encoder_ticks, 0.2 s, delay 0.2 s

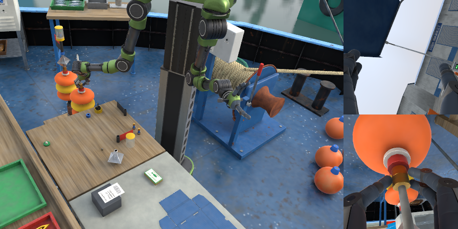R joints 75 7 71 -40 -88 -36, 103 -684 899, -9 -42 -91, 90 -42 11, 25, tips 0 -23 144, 12 20 146, -12 20 146. L joints 44 -20 141 1 -35 -1, 403 524 1431, 59 55 58, 43 40 -81, 126, tips 0 75 145, 12 -74 147, -12 -74 147. Torso joints 838. Base. Camera 1544 609 2178, -73 -28 -63, -43 90 10
2905,2131,2859,1598,1049,1644,25,0,-23,144,12,20,146,-12,20,146,2543,1818,3652,2055,1651,2041,126,0,75,145,12,-74,147,-12,-74,147,838,0,0,2048

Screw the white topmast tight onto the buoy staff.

3051,2023,2987,1740,1523,938,13,0,-13,141,12,12,144,-12,10,143,2543,1818,3651,2056,1651,2041,126,0,75,145,12,-74,147,-12,-74,147,838,0,0,2048
